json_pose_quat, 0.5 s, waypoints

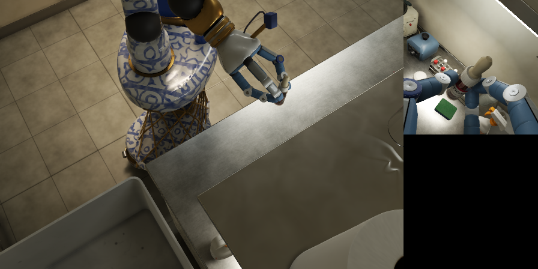R 368 403 459, 40 80 -44, 90 -44 0, 13, tips 0 -26 147, 6 6 145, -6 6 145. Camera 762 345 1065, -41 -10 -91, -22 98 -1
{"arm": {"position": [0.368, 0.403, 0.459], "rotation": [0.278, -0.722, -0.448, -0.448], "gripper": 0.013, "thumb": [0.000, -0.026, 0.147], "index": [0.006, 0.006, 0.145], "middle": [-0.006, 0.006, 0.145]}}

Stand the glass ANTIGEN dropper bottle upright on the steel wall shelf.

{"arm": {"position": [0.422, 0.417, 0.572], "rotation": [0.252, -0.747, -0.404, -0.464], "gripper": 0.000, "thumb": [0.000, -0.015, 0.143], "index": [0.002, 0.000, 0.142], "middle": [-0.003, 0.001, 0.143]}}
